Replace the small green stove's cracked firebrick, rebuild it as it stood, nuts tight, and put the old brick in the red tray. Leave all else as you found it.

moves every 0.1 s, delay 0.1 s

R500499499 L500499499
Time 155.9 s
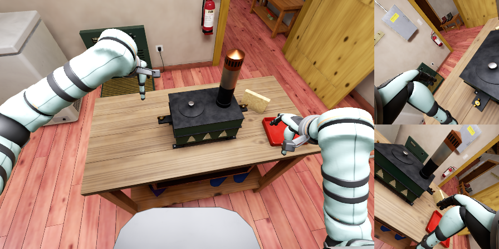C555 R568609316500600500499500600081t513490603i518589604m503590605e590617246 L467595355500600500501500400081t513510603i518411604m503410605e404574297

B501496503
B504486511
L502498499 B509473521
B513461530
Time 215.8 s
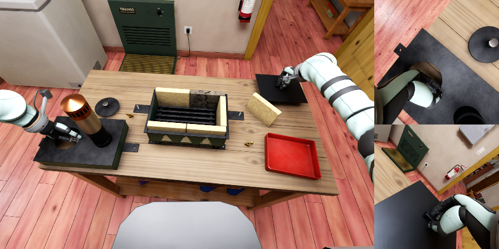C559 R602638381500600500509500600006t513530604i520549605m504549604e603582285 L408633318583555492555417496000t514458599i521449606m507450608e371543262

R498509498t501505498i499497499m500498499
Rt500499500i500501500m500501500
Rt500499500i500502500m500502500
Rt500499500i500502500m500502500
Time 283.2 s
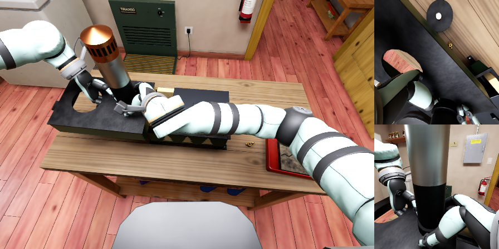C559 R461595327429569515511490599066t513500605i520579607m506578605e563584299 L451598332593533485536413532000t505460600i518456605m507452607e386539283

Rt500504500i500505498m500495500
Rt500506500i500508498m499495500
Rt500506500m499495500
Rt500505500m499495500
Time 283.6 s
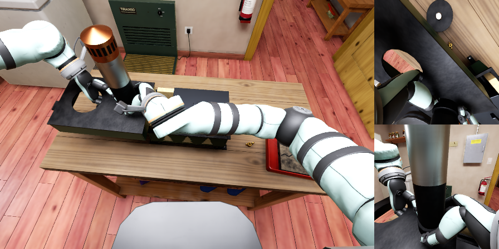C559 R461595327429569515511490599061t513505604i520585606m506573605e563584299 L451598332593533485536413532000t505460600i518456605m507452607e386539283

Rt499500500m499498500
Rt500511500i500496501m499495500
Rt501523498i500489503m499490499
Rt502532494i499485503m499485497
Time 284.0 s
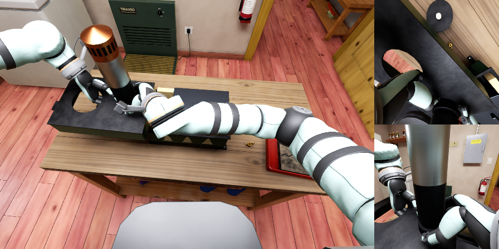C559 R461595327429569515511490599059t513507604i520584606m506573605e563584299 L451598332593533485536413532000t505460600i518456605m507452607e386539283

hold
Rt502529493i500492500m500482496
hold
Rt502529493
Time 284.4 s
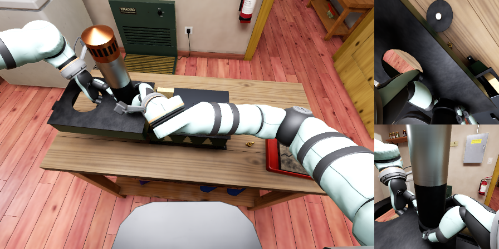C559 R461595327429569514511491599052t513510604i520575607m506573605e563584299 L451598332593533485536413532000t506460600i518456605m507452607e386539283

hold
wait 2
L503494498500499502500
R501497499 L502494498
R500497500500500500500 L501493498
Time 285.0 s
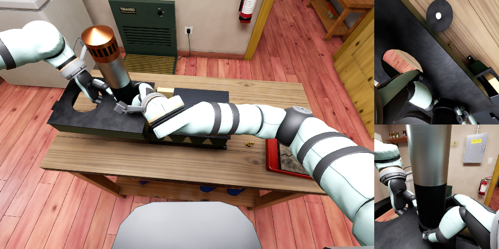C559 R461595327429569514511491599052t513509604i520575607m506573605e563584299 L451598332593532485535412533000t506460600i518456605m507451607e385539283

R500496500 L500493498500500502500
R499496499 L499493498500500501500
R498496498t506529494i499496501 L498492498
R498495498499500500500 L497492498500500501500
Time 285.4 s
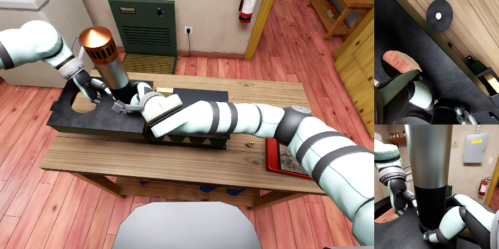C559 R460595327429570514510491599052t511510604i520575607m506573605e562584299 L450597332594531485535412533000t506460600i518455605m507451607e385539282

R499495498 L497492498499500500500
R499496499 L498492498
L499492498
R500497499499501500500 L499493498500500501500
